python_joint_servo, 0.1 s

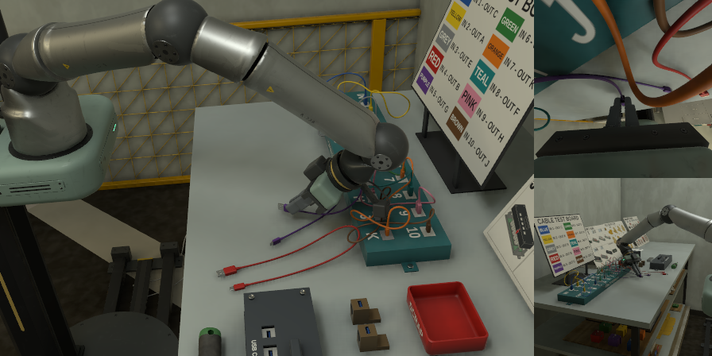R joints 35 68 21 62 -11 97 14, 514 -198 31, -61 36 -71, -50 -87 -2, 6. Torso joints 564. Camera 432 -1041 656, 3 83 -55, 100 -7 -5
arm.servo_j([0.614, 1.189, 0.372, 1.081, -0.193, 1.695, 0.241])
arm.gripper.move(0.006)
torso.move(0.564)

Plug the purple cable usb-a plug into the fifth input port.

arm.servo_j([0.636, 1.125, 0.442, 1.101, -0.183, 1.696, 0.118])
arm.gripper.move(0.005)
torso.move(0.565)
